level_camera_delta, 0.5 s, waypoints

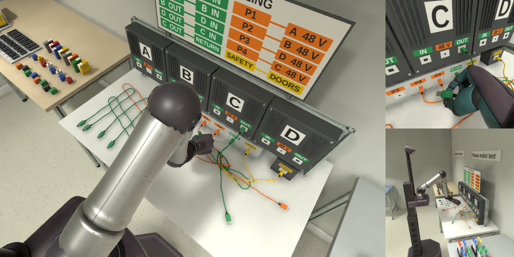R 58 811 510, -7 76 65, 98 -5 17, 1, tips 12 35 124, 17 58 125, 6 45 63, -10 43 56, -22 42 51. Base. Camera 1760, 2 83 56, 100 -3 0

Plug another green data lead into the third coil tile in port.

R508480532503550498499t507524491i504476489m500500500r500500500l501499501 B500500500
